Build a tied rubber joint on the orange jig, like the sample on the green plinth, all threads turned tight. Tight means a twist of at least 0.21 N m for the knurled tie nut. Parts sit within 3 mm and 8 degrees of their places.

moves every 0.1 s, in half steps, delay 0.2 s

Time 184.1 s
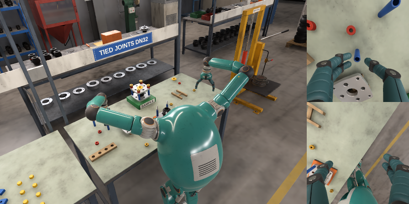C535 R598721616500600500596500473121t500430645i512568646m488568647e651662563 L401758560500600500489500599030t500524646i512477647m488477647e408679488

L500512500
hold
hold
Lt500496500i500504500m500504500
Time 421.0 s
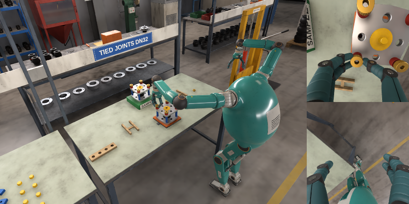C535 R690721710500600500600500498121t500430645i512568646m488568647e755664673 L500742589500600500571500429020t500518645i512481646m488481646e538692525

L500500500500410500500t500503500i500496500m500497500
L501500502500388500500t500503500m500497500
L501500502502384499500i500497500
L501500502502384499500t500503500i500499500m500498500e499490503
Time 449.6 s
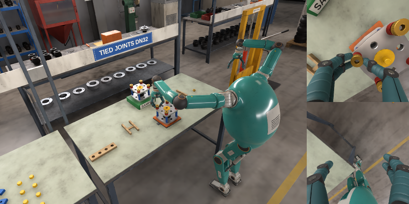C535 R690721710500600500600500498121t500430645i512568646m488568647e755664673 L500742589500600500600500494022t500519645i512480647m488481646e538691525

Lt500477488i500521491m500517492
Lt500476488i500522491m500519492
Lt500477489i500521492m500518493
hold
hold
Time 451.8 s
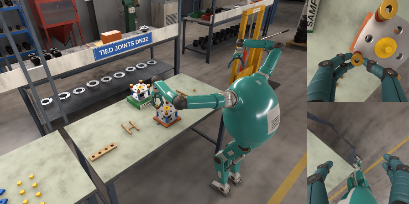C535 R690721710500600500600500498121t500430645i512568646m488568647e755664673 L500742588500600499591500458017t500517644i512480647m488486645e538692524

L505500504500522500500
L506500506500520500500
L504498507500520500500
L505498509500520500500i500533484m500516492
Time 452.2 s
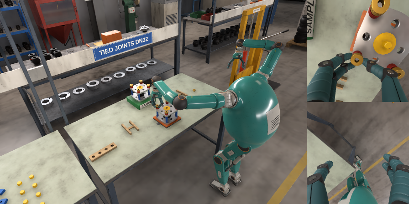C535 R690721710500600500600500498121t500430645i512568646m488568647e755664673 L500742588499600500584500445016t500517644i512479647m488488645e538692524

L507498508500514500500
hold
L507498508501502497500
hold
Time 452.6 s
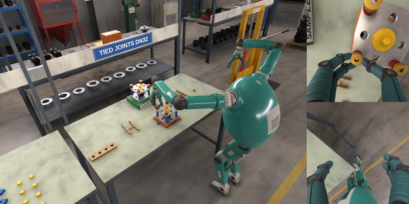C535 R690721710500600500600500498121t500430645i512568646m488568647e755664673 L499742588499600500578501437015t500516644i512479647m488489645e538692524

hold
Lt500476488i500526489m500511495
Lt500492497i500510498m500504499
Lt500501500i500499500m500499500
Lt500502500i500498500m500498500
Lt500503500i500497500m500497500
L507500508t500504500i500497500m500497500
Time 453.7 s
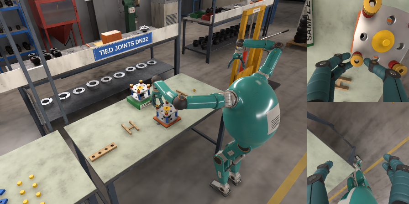C535 R690721710500600500600500498121t500430645i512568646m488568647e755664673 L500742589500600500577500437030t500524644i512474647m488480646e538692525

Lm500499500
Lm500502500
Lm500503500
hold
hold
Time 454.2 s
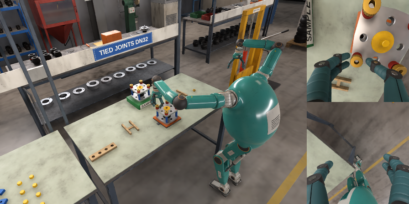C535 R690721710500600500600500498121t500430645i512568646m488568647e755664673 L500742589500600500577500436037t500527645i512474646m488473646e538692525

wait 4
L497500499500458500500t500498500i500502500m500501500
L497500499500414500500t500491498i500506499m500506499
L499500498500398500500t500497500i500503500m500502500e503492496
L499500498500398500500t500490497i500508498m500508498
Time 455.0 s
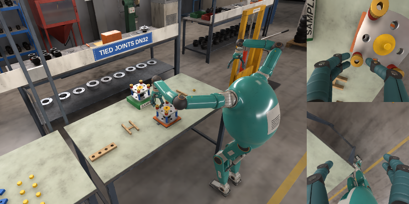C535 R690721710500600500600500498121t500430645i512568646m488568647e755664673 L500742589500600500589500454035t500527645i512474646m488475646e538692525

L498500501502396499500t500504501i500498501m500498501
L499502503502404499500
L498500501500440500500t500505501i500496501
L500500500500476500500
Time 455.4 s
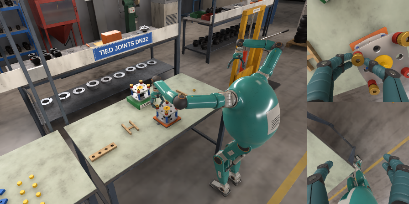C535 R690721710500600500600500498121t500430645i512568646m488568647e755664673 L500742589500600500596500528027t500523645i512479646m488479646e538691525

L500500500500496500500t500501500
hold
Lt500496500i500504500m500505500
Lt500489500i500510500
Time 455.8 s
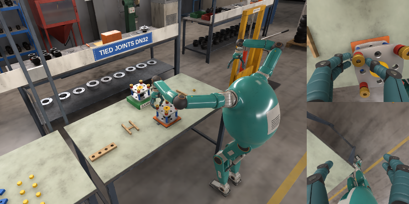C535 R690721710500600500600500498121t500430645i512568646m488568647e755664673 L500742589500600500589500545033t500526645i512476647m488476647e538691525

Li500510500m500506500
Lt500501500i500505500m500506500
Li500500499m500506499
Lt500490496i500507497m500505498
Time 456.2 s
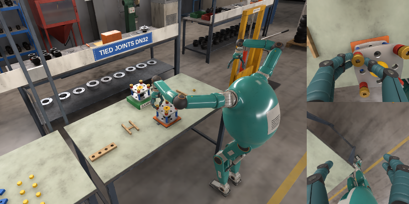C535 R690721710500600500600500498121t500430645i512568646m488568647e755664673 L500742589500600500589500545023t500521646i512481647m488481647e538691525

L500500500t500475491i500516494m500513495
Lt500465483i500524490m500520490
Lt500470486i500521492m500517492
Lt500469484i500525489m500520490
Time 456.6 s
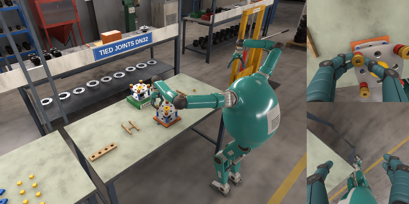C535 R690722710500600500600500498121t500430645i512568646m488568647e755664673 L500742589500600500589500545020t500520645i512482646m488485646e538691525

Lt500467482i500528488m500522490
Lt500465480i500529487m500523489
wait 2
L497498499500506500500m500522490
L497498499500514500500
L497498499500518500500
L497498499500520500500
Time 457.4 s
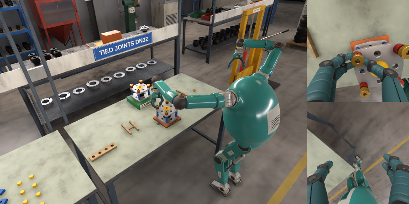C535 R690721710500600500600500498121t500430645i512568646m488568647e755664673 L500742589500600500590500543018t500519645i512482646m488487645e538691525

L497498499500520500500
L498498501501518502500
L498498501501512502500
Lt500466481i500530486m500519490
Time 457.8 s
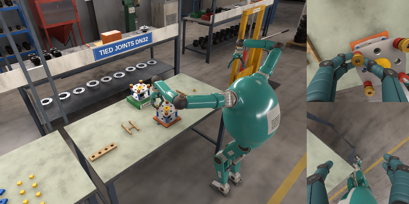C535 R690721710500600500600500498121t500430645i512568646m488568647e755664673 L500742588500600500595500530017t500519645i512482647m488488645e538691525

L497498502
hold
L497498502500502500500
L497498502500510500500
L497498502500516500500
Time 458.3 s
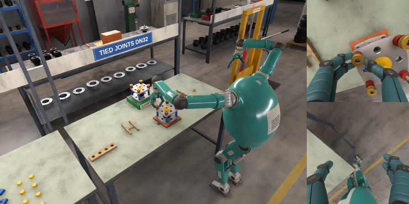C535 R690721710500600500600500498121t500430645i512568646m488568647e755664673 L500742588500600500597500526017t500519645i512482647m488488645e538691524

L497498502500520500500
L497498502500520500500
L497498504501514502500i500531485m500516492
Lm500514494
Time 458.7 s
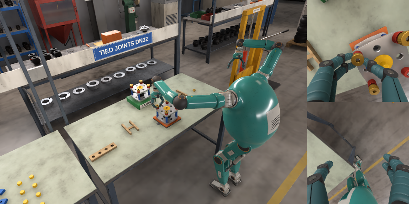C535 R690721710500600500600500498121t500430645i512568646m488568647e755664673 L500742588500600499598500518016t500519645i512481647m488490644e538692524

hold
hold
L498498505502508499500t500467482m500512494
L498498505502516499500
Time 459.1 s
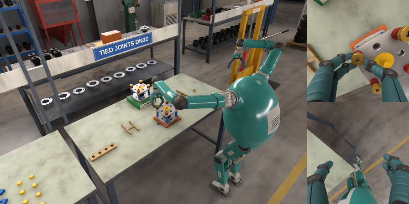C535 R690721710500600500600500498121t500430645i512568646m488568647e755664673 L500742588500600500599500512015t500518645i512481647m488491644e538691524

L498498505500520500500t500468482i500531485m500511494
L498498505500520500500t500469483m500511495
hold
Lt500470484m500509496
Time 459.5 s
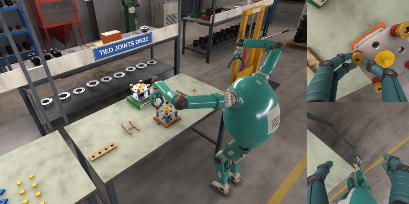C535 R690721710500600500600500498121t500430645i512568646m488568647e755664673 L500742588500600499600500504014t500518645i512480647m488492644e538692524

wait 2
Lt500484493i500517494m500504498
Lt500499500i500501500m500501500
Lt500501500i500499500m500499500
Lt500503500i500498500m500497500
Lt500503500i500497500m500496500
Lt500507500i500493500m500487501
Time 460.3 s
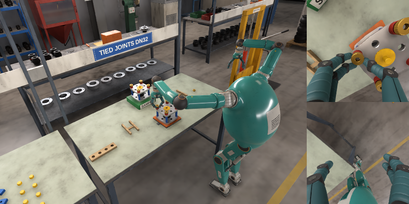C535 R690721710500600500600500498121t500430645i512568646m488568647e755664673 L500742588500600499600500499018t500520645i512479647m488491644e538692524

Lt500508500i500495500m500484502
Lt500505500i500498500m500483502
Lt500501500i500500499m500491501
Lm500498500
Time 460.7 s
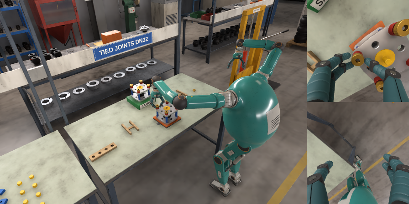C535 R690721710500600500600500498121t500430645i512568646m488568647e755664673 L500742588500600500600500498031t500526645i512474647m488481645e538692525

hold
Lm500502500
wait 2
L502500503t500498500i500501500
L504500507t500491498i500506499m500506499
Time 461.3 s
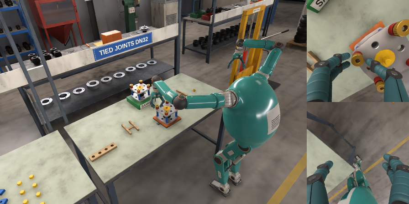C535 R690721710500600500600500498121t500430645i512568646m488568647e755664673 L500742588500600500600500498036t500527645i512474646m488474646e538692525

Lt500493500i500507500m500507500
Lt500490500i500511500m500511500
Lt500491497i500507498m500507498
Lt500479490i500516494m500515494
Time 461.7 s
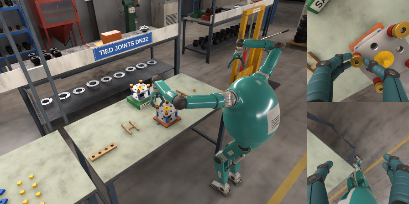C535 R690721710500600500600500498121t500430645i512568646m488568647e755664673 L501742589500600500600500498025t500520645i512479646m488479646e538692525

Lt500469481i500524488m500524488
Lt500470483i500523490m500523490
Lt500469483i500525490m500525490
hold
Lm500525489
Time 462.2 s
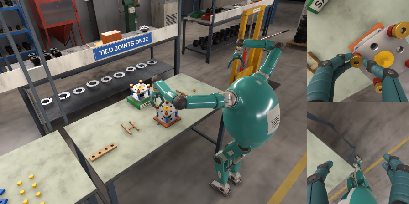C535 R690721710500600500600500498121t500430645i512568646m488568647e755664673 L501742589500600500600500498019t500517644i512482646m488481646e538692525

hold
L500500500500502500500
L500500500500510500500
L499498498500518500500
L500498500500522500500
L498500501500520500500
L498500501500512500500
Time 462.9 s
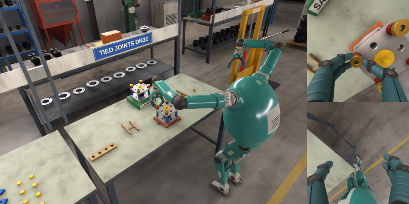C535 R690721710500600500600500498121t500430645i512568646m488568647e755664673 L501742589500600500600500492019t500517644i512481646m488482645e538692525

Li500526488m500523490
hold
hold
L499500503502508499500
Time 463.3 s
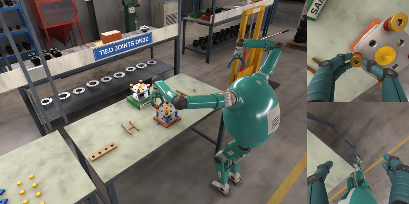C535 R690721710500600500600500498121t500430645i512568646m488568647e755664673 L500742589499600500599501483018t500517644i512481646m488483645e538692525

L499500503500512500500
L499500503500512500500
L499500503500512500500
hold
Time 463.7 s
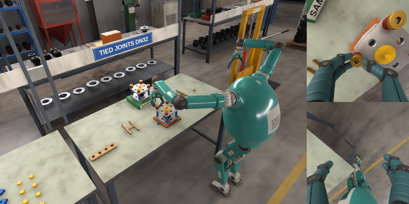C535 R690721710500600500600500498121t500430645i512568646m488568647e755664673 L500742589499600500598501479018t500517644i512481646m488483645e538692525

L499500503500506500500
hold
hold
Lt500476488i500521491m500517493
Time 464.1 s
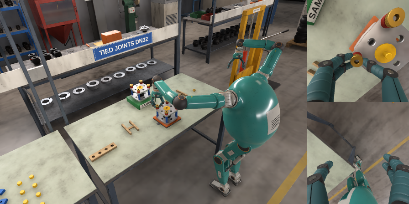C535 R690721710500600500600500498121t500430645i512568646m488568647e755664673 L500742589499600500597501474018t500517644i512481646m488484645e538692525

Lt500492497i500507498m500506498
Lt500501500i500499500m500499500
Lt500502500i500498500m500498500
L502500503t500502500i500497500m500497500
Lt500503500i500496500m500496500
Lt500505500i500496500m500494500
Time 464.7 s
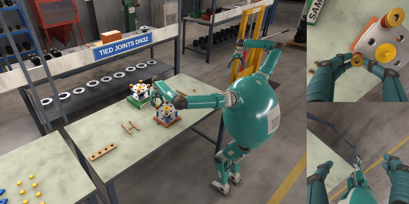C535 R690721710500600500600500498121t500430645i512568646m488568647e755664673 L500742589499600500596501474023t500520644i512479646m488481646e538692525

Lt500506501m500493501
Lt500504501i500498500m500495501
Lm500498501
hold
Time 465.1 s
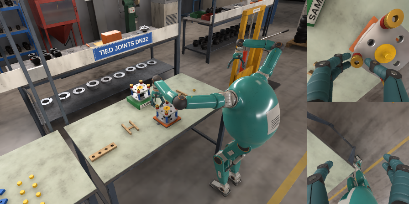C535 R690721710500600500600500498121t500430645i512568646m488568647e755664673 L501742589499600500596501473033t500525645i512475646m488475646e538692525

hold
L504472503500498500500
L514446508500492500500t500503500i500498500m500498500
L548448528502478499500e499480510
L583470550501462497500t500502500i500498500
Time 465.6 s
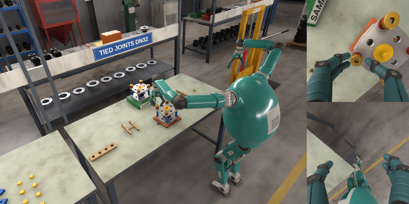C535 R690721710500600500600500498121t500430645i512568646m488568647e755664673 L501738590499600500597501475035t500527645i512474646m488474647e538692525

L602486560499454498500
L607498564499450498500
L606506567501448497500
L606512572501448497500
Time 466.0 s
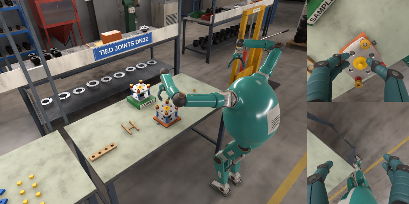C535 R690721710500600500600500498121t500430645i512568646m488568647e755664673 L519732600499600500600501502040t500529645i512472646m488472647e537689528

L601520574499448498500e489514570
L595528577499448498500e492514580
L591532582501448497500
L589534583501448497500
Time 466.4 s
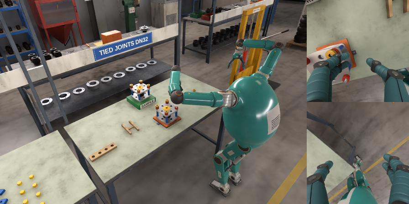C535 R690721710500600500600500498121t500430645i512568646m488568647e755664673 L541736616499600499592501539040t500529645i512472646m488472647e535692541

L586536585500448500500
L583536589500448500500
L578534592501448497500
L575534594501448497500
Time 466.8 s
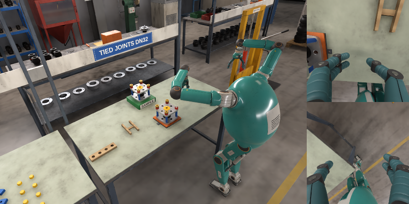C535 R690721710500600500600500498121t500430645i512568646m488568647e755664673 L560743634499600499571501571040t500529645i512472646m488472647e535697562

L572534597500448500500
L569534599500450500500
L564534604502450499500
L560534604502450499500
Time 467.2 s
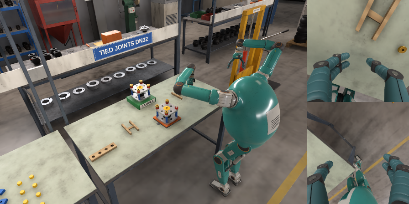C535 R690721710500600500600500498121t500430645i512568646m488568647e755664673 L576751655500600499539501592040t500529645i512472646m488472647e543702585

L556534606501450502500
L553534608501452502500
L547532602502454499500
L541528591502460499500
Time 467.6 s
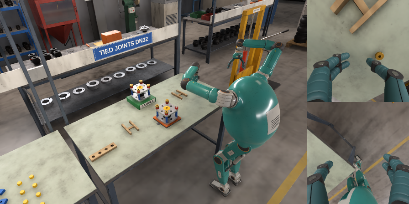C535 R690721710500600500600500498121t500430645i512568646m488568647e755664673 L589758678500600499503501600040t500529645i512472646m488472647e559705606

L529520569501470502500
L519512542501480502500
L507506521503490501500
L501502511
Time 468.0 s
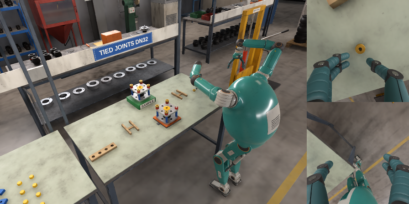C535 R690722710500600500600500498121t500430645i512568646m488568647e755664673 L597763695500600499477501597040t500529645i512472646m488472647e580706621

L500500504
L501500502500500500500
hold
hold
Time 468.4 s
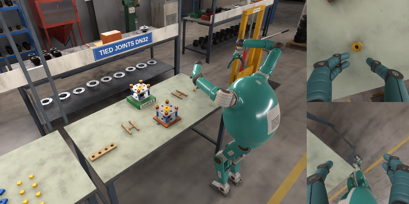C535 R690721710500600500600500498121t500430645i512568646m488568647e755664673 L598764697500600500474500597040t500529645i512472646m488472647e585706623

L485512494
L471524489
L469530490
L476530493
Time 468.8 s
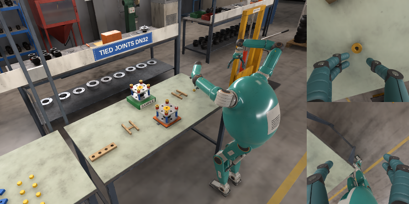C535 R690721710500600500600500498121t500430645i512568646m488568647e755664673 L596765696500600500474500597040t500529645i512472646m488472647e584707623

L488528495
L495522498
L497512499
L500504500
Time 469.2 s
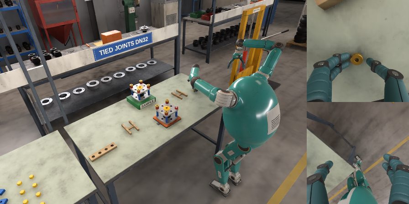C535 R690721710500600500600500498121t500430645i512568646m488568647e755664673 L592771695500600500474500597040t500529645i512472646m488472647e580710621

Lt500496500i500504500m500504500
Lt500492500i500507500m500507500
Lt500491498i500506499m500507499
Lt500480493i500516495m500517495
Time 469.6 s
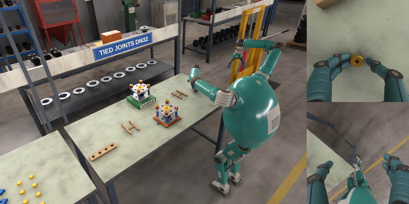C535 R690721710500600500600500498121t500430645i512568646m488568647e755664673 L591772695500600500474500597037t500527645i512474646m488473647e581711621

Lt500469485i500525490m500526490
Li500524491
Lt500476488i500521492m500521492
Lt500475487i500521492m500521492
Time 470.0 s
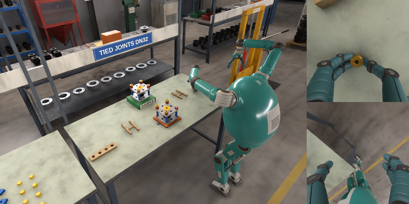C535 R690722710500600500600500498121t500430645i512568646m488568647e755664673 L591773695500600500474500597019t500517643i512481645m488481645e581711621

Li500522492m500522492
Lt500474486i500522491m500522491
Lt500473486i500523491m500523490
L499496498500498500500i500524490
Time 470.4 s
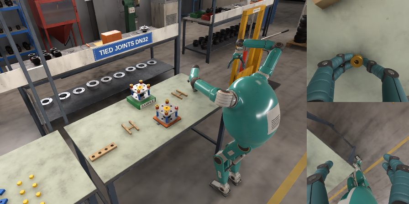C535 R690721710500600500600500498121t500430645i512568646m488568647e755664673 L592772695500600500474500597019t500517643i512481645m488482646e581711621

L496472493500494500500t500472485m500524490
L489448481500486500500
L474446453500468500500
L458458425499450498500
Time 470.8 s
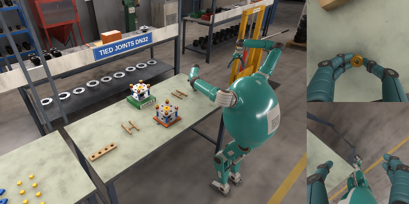C535 R690721710500600500600500498121t500430645i512568646m488568647e755664673 L591768694500600500471500596019t500517643i512481645m488482646e579710620

L449466407499438498500
L446468398499430498500
L443470392499426498500
L442468391496426497500
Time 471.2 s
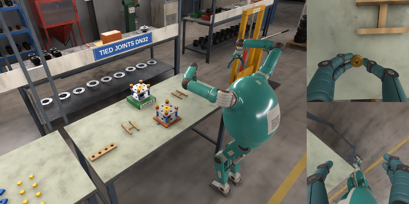C535 R690721710500600500600500498121t500430645i512568646m488568647e755664673 L582759677499600501437499578019t500517643i512481645m488482646e561706608

L441468389496426497500
L440470392497426499500t500473486m500523490
L441470393497426499500
L443470392499426498500
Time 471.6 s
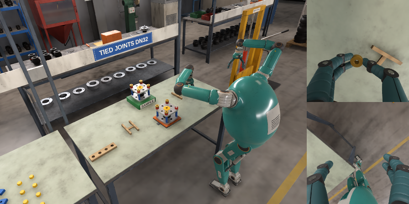C535 R690721710500600500600500498121t500430645i512568646m488568647e755665673 L569753654500600501406499533019t500517643i512481645m488482646e544704587

L442468391499426498500
L440468392497426499500
L441468393497426499500
L441470393499426498500e503460382
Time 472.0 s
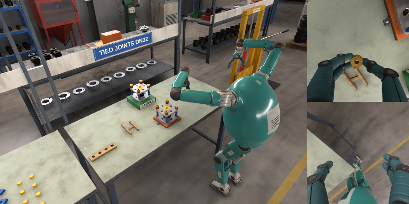C535 R690721710500600500600500498121t500430645i512568646m488568647e755665673 L557746630500600501402500479019t500517643i512481645m488482646e535700562

L441470393499426498500e515452382
L441470393497428499500
L444476399497430499500
L448484406500436500500
